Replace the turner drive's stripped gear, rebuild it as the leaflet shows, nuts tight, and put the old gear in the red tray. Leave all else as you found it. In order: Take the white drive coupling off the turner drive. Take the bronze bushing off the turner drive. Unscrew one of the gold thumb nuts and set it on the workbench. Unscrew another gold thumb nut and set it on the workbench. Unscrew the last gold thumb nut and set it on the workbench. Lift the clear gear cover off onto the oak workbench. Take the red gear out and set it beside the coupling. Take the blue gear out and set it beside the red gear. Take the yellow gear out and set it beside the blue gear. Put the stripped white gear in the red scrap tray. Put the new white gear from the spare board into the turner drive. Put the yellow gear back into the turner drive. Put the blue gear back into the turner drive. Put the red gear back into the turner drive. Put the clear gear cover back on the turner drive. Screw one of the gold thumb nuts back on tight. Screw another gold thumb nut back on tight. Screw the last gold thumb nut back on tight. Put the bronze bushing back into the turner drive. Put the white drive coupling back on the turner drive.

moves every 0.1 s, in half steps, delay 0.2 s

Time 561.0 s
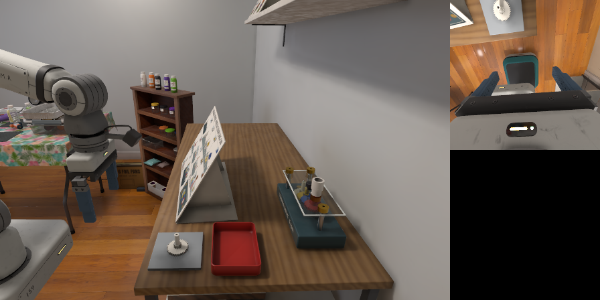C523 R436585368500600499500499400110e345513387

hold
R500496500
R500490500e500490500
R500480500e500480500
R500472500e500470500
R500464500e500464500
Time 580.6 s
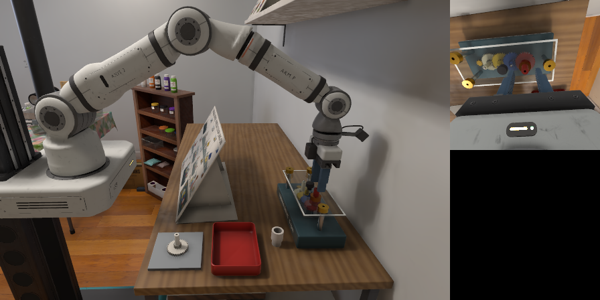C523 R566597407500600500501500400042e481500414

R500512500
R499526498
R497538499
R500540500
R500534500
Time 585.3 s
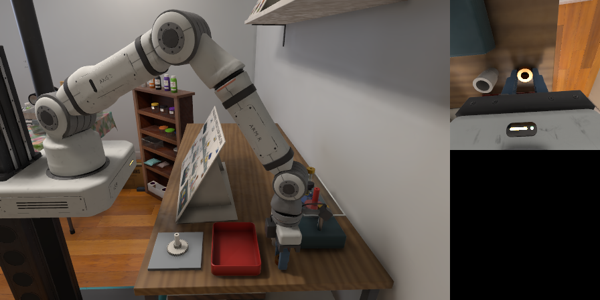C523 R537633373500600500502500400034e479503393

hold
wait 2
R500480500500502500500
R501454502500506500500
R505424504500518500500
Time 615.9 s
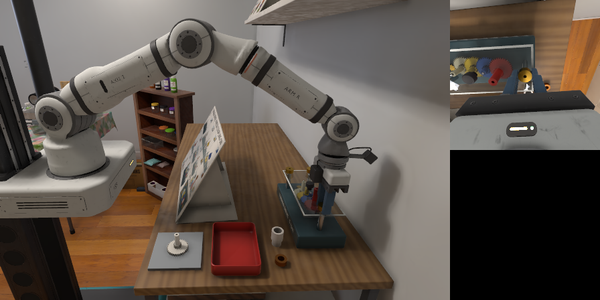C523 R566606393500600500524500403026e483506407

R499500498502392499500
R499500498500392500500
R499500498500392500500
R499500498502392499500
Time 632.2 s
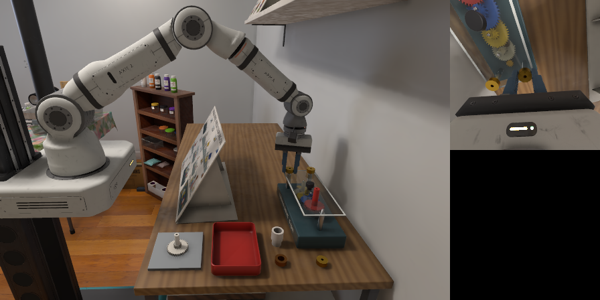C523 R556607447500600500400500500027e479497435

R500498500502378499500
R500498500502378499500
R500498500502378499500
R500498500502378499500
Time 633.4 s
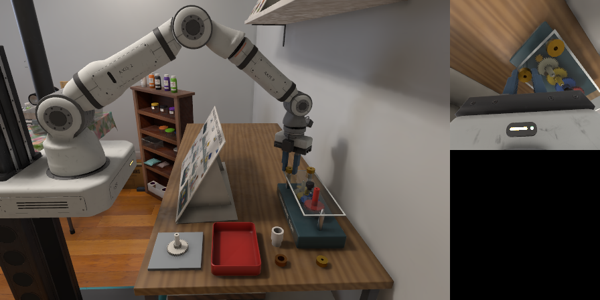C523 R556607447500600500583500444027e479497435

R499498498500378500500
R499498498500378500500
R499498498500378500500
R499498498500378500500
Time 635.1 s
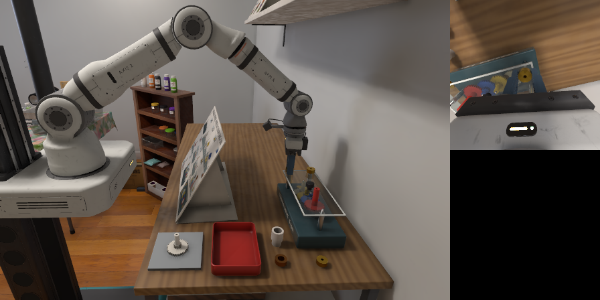C523 R556607447500600500517500599027e479497435

R500496500500512500507
R499496498500550500500
R499496498500592500500
R500500500500616500500
R500500500498620501500
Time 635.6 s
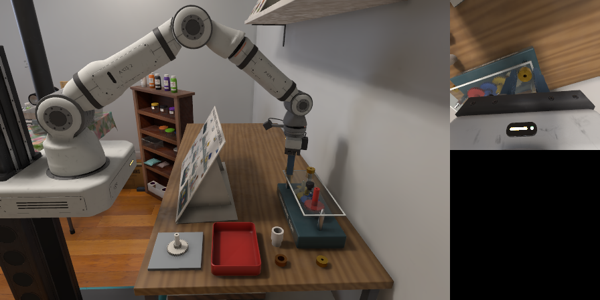C523 R556606447500600500532500595034e479497435

R498500501498622501500
R498500501500622500500
R500500500500622500500
R500500500500622500500
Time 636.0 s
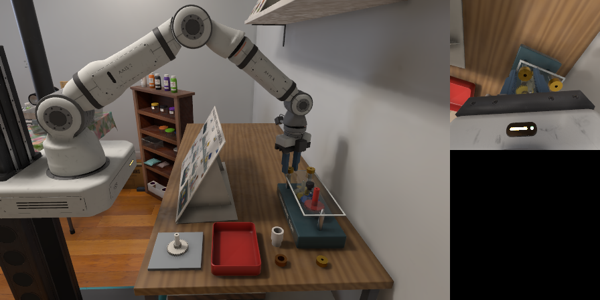C523 R556606447500600500592500538034e479497435

R500500500498622501500
R500500500499622503500
R500500500500622500500
R499500498500622500500
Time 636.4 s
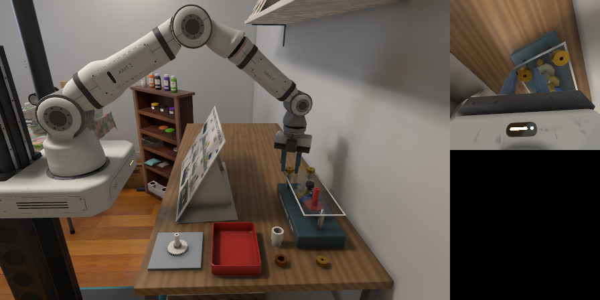C523 R556607447500600500588500453034e479497435

R498498501500622500500
R500498500500622500500
R500500500500622500500
R500500500500622500500
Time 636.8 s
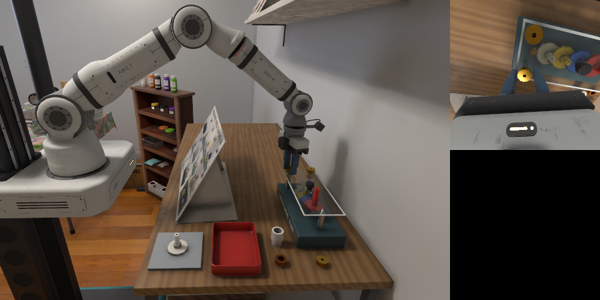C523 R556607447500600500519500402034e479497435

R500500500500624500500
R500498500498622501500
R500498500501622502500
R498500501500622500500
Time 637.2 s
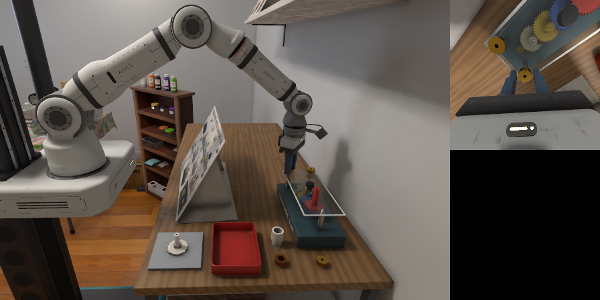C523 R556607447501600500436500423034e479497435

R497500499500622500500
R500500500500622500500
R500498500500622500500
R500500500498622501500
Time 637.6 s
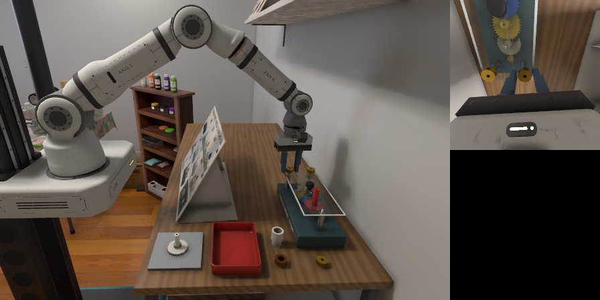C523 R556607447500600500401500512034e479497435

R500500500498622501500
R500500500500614500500
R500498500500574500500
hold
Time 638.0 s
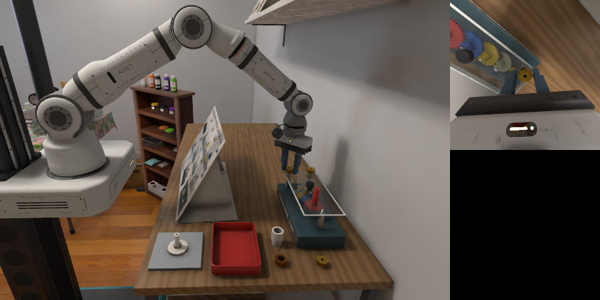C523 R556607447500600500446500584034e479497435

R500500500500504500500
hold
hold
hold
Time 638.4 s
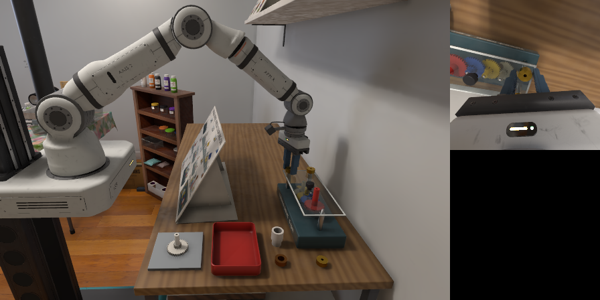C523 R556607447500600500466500594034e479497435

R498500501500500500467
R498500501500498500500
R500498500500496500500
R500498500500488500500
R500498500500450500500
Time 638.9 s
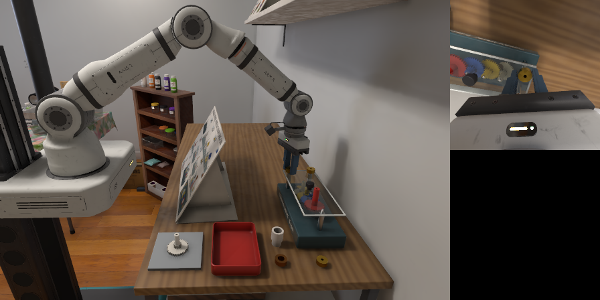C523 R556607447500600500465500594028e479497435

R500498500500410500500
R500498500502388499500
R500498500502380499500
R500498500502378499500
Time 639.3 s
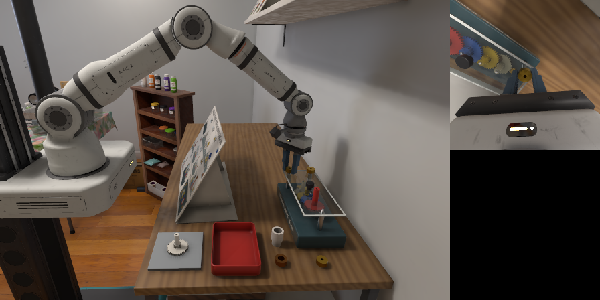C523 R556607447500600500421500562027e479497435

R500498500502378499500
R500498500502378499500
R500498500502378499500
R500498500502378499500
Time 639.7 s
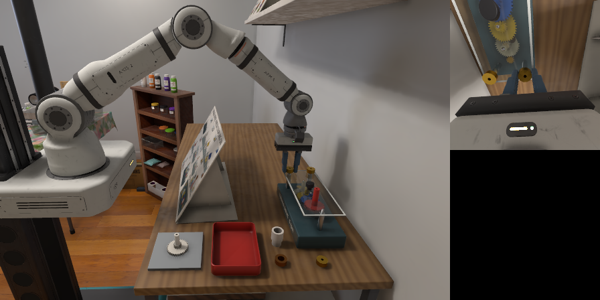C523 R556607447500600500401500489027e479497435

R500498500502378499500
R500498500502378499500
R499498498502376499500
R499498498502376499500
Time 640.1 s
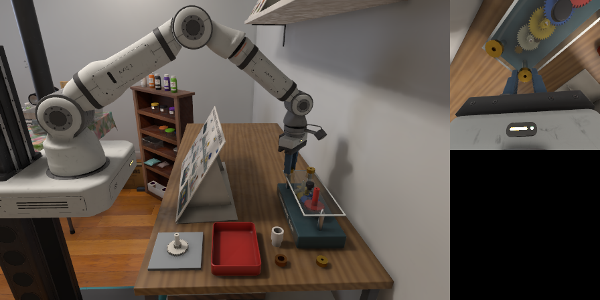C523 R556607447500600500455500411027e479497435

R499498498502378499500
R499498498502378499500
R499498498502378499500
R499498498502378499500
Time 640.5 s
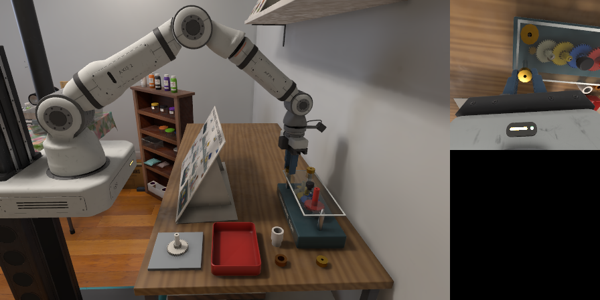C523 R556607447500600500541500409027e479497435

R499498498500378500500
R499498498500378500500
R499498498500378500500
R499498498500378500500
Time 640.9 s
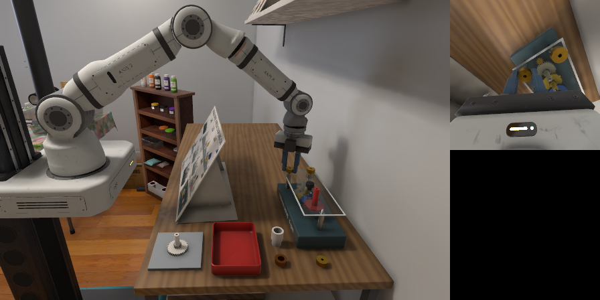C523 R556606447500600500597500474027e479497435

R499498498502378499500
R499498498502378499500
R499498498500378500500
R499498498500376500500
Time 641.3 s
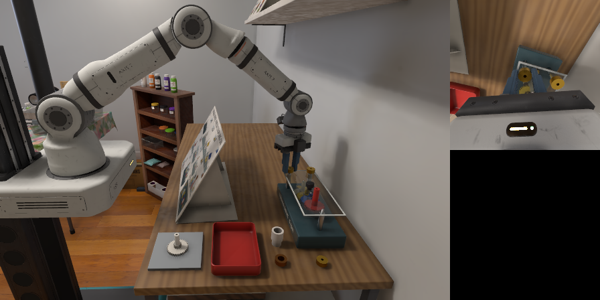C523 R556606447500600500581500558027e479497435

R499498498502384499500
R499498498502426499500
hold
R500498500500496500500
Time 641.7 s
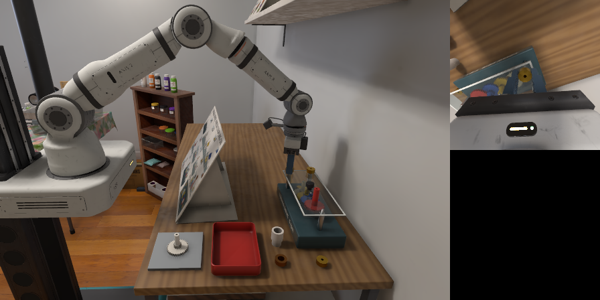C523 R556606447500600500519500598027e479497435

hold
hold
R500498500500502500510
R500498500500510500507
R500498500500550500500
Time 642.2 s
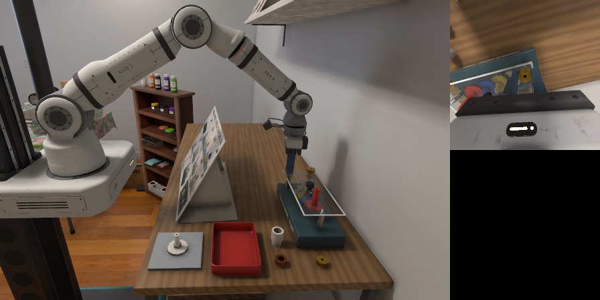C523 R556606447500600500518500598027e479497435

R499498498500594500500
R499500498500616500500
R500500500500620500500
R500500500500622500500
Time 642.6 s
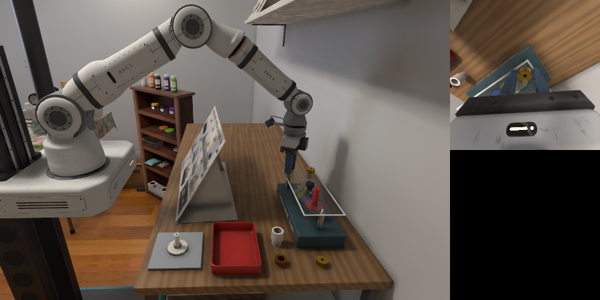C523 R556606447500600500567500574034e478497435

R500500500498622501500
R500500500498622501500
R498500501500622500500
R498500501500622500500
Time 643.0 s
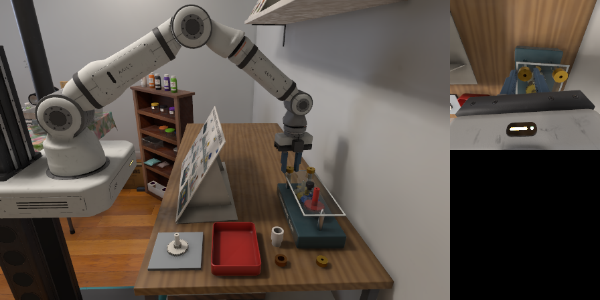C523 R556606447500600500600500506034e479497435

R500498500500622500500
R500500500500622500500
R500500500500622500500
R500500500501622502500
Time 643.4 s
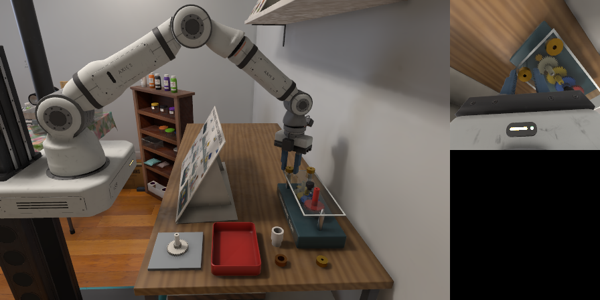C523 R556606447500600500568500427034e478497435

R500500500501622502500
R499500498498622501500
R499500498498622501500
R498498501500622500500
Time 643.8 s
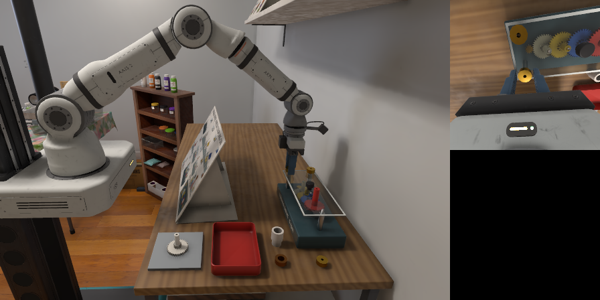C523 R556607447500600500475500403034e479497435

R498500501500624500500
R500500500500622500500
R500500500500622500500
R500500500500622500500
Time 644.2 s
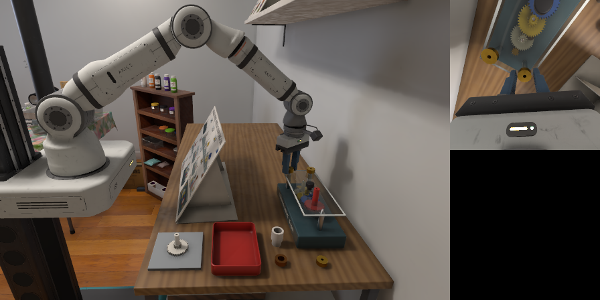C523 R556606447500600500414500448034e478497435

R500498500498622501500
R500500500498622501500
R500500500500622500500
R498500501500622500500
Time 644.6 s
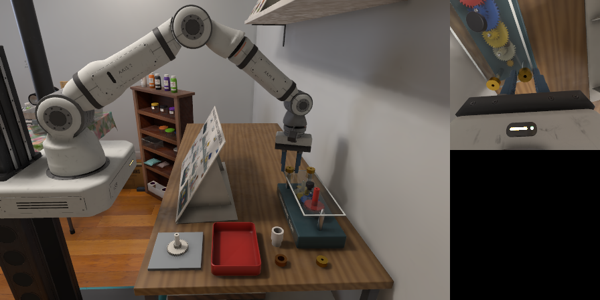C523 R556606447500600500410500544034e479497435

R500498500500614500500
R500500500500574500500
hold
hold
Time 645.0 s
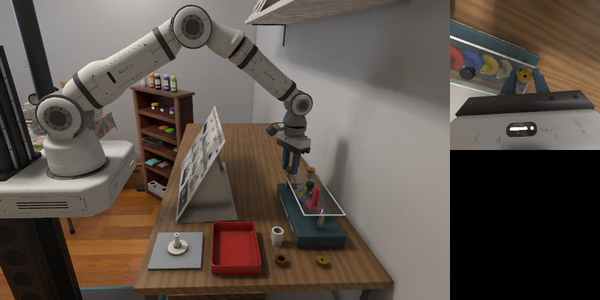C523 R556607447500600500464500593034e479497435

R500498500500500500500
hold
R500500500500500500467
hold
R498500501500498500500
R499498498500496500500
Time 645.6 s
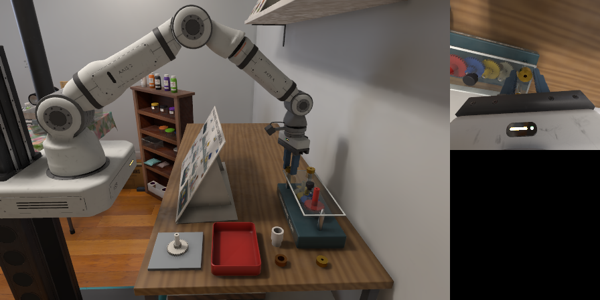C523 R556607447500600500466500594034e479497435

R499498498500488500500
R499498498500450500500
R499498498500410500500
R499498498500386500500
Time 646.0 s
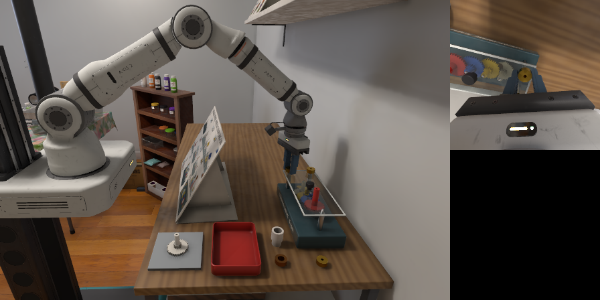C523 R556607447500600500459500591027e479497435

R499498498500380500500
R499498498502378499500
R499498498502376499500
R499498498502376499500
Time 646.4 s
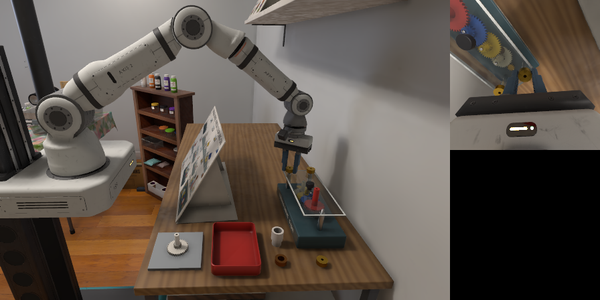C523 R556607447500600500410500543027e479497435

R499498498500376500500
R499498498502378499500
R499498498502378499500
R499498498502378499500
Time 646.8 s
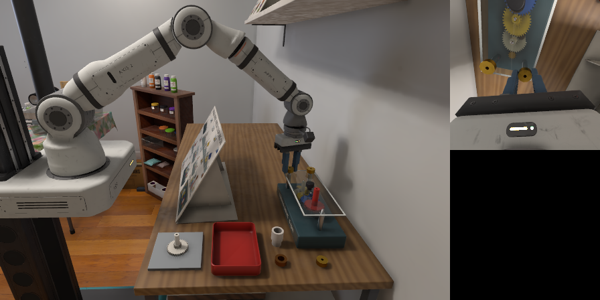C523 R556607447500600500410500457027e479497435

R499498498502376499500
R499498498502378499500
R499498498502378499500
R499498498502378499500
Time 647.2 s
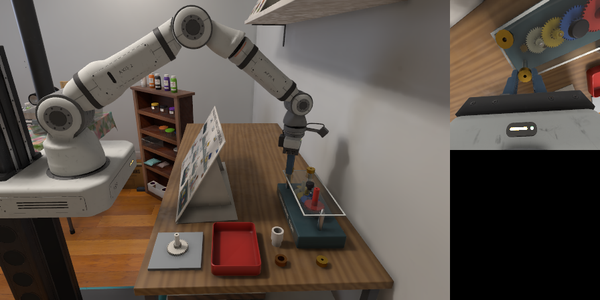C523 R556606447500600500487500401027e479497435

R499498498502378499500
R499498498502378499500
R500498500502378499500
R499498498500376500500
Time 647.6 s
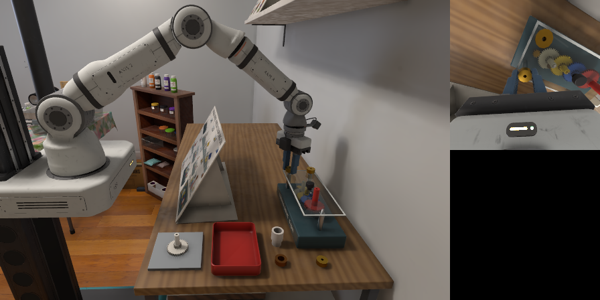C523 R556606447500600500568500427027e478497435

R499498498500376500500
R499498498500378500500
R499498498500378500500
R499498498502378499500
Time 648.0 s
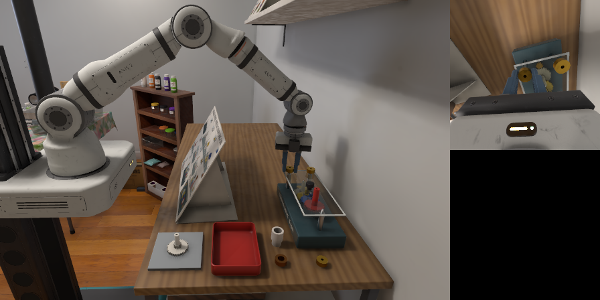C523 R556606447500600500600500507027e479497435

R499498498502378499500
R499498498500378500500
R499498498500386500500
R499498498502426499500
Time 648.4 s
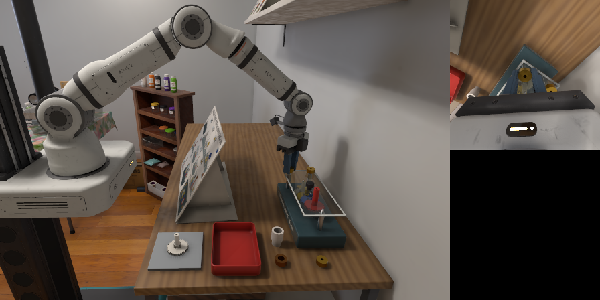C523 R556606447500600500558500582027e479497435

hold
hold
R499498498500500500500
hold
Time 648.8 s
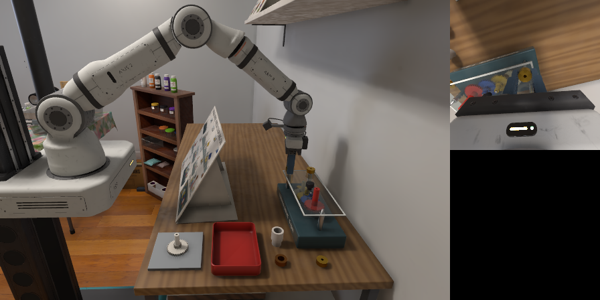C523 R556606447500600500517500598027e478497435

hold
R499498498500502500510
R499498498500510500507
R499498498500546500500
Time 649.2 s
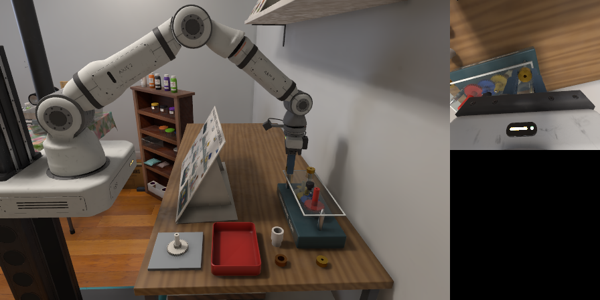C523 R556606447500600500517500599027e478497435

R500500500500584500500
R501500502500602500500
R500500500500606500500
R498498501500608500500
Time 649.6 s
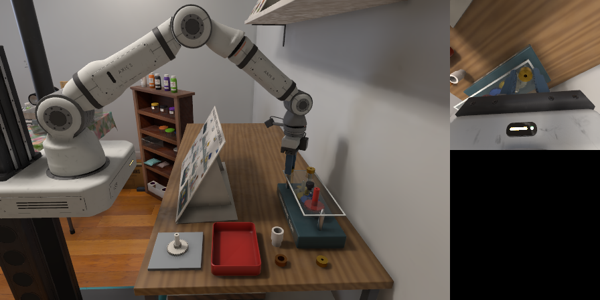C523 R556606447500600500562500578034e479497435

R498498501500610500500
R500500500500608500500
R500500500499608503500
R500500500499608503500
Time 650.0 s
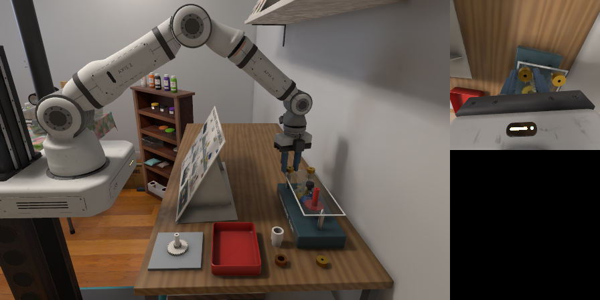C523 R556606447501600500599499511034e478497435

R500500500500608500500
R498500501500608500500
R500498500500608500500
R500498500498608501500
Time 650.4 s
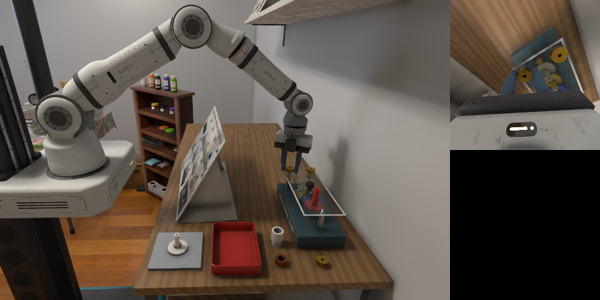C523 R556606447500600500578500438034e478497435

R500500500498608501500
R498500501500608500500
R499500498500602500500
R499498498500566500500
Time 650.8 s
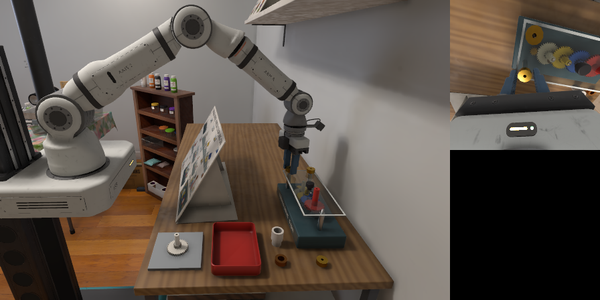C523 R556606447500600500521500402034e479497435

hold
hold
hold
R500500500500500500467
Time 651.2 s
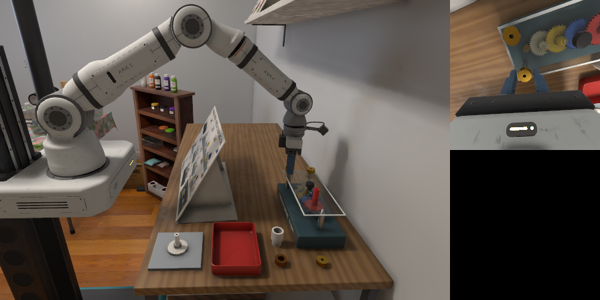C523 R556606447500600500482500402034e478497435

R500500500500498500500
R500500500500496500500
R499500498500488500500
R499500498500456500500
R499500498500420500500
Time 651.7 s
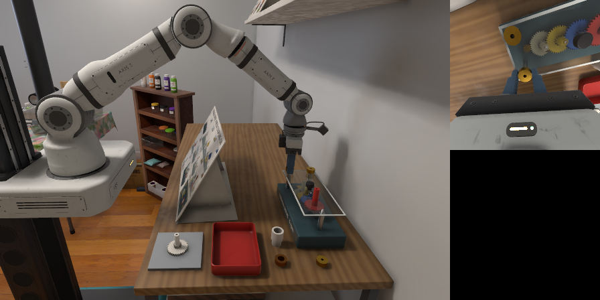C523 R556606447500600500484500401027e478497435

R499500498500400500500
R499500498500394500500
R499500498500392500500
R499500498500390500500
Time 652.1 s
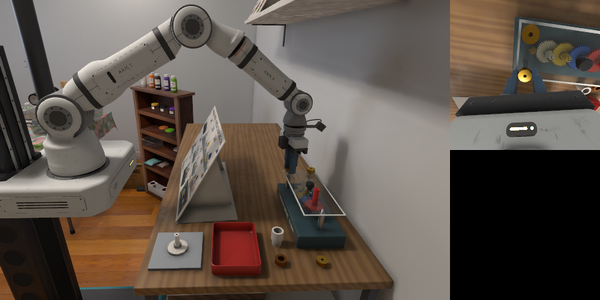C523 R556606447500600500540500409026e478497435

R499500498502390499500
R499500498502392499500
R499500498500392500500
R499500498500392500500
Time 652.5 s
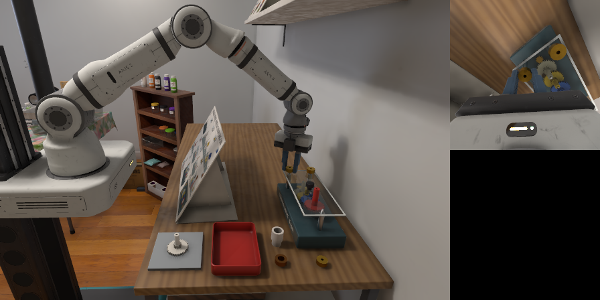C523 R556606447500600500589500455027e478497435

R499500498500392500500
R499500498500392500500
R499500498500390500500
R500500500502392499500
